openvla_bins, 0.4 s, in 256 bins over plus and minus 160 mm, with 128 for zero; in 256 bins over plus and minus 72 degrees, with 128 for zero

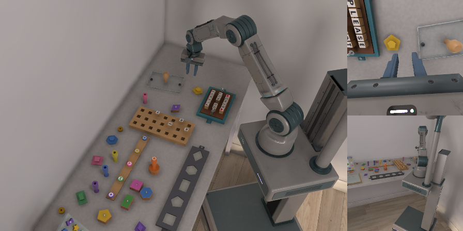R 90 -219 1905, -4 66 75, -96 -24 16, 28. Base. Camera 1413, 5 -66 -75

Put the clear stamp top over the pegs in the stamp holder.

61 107 144 128 126 125 64 128 128 128
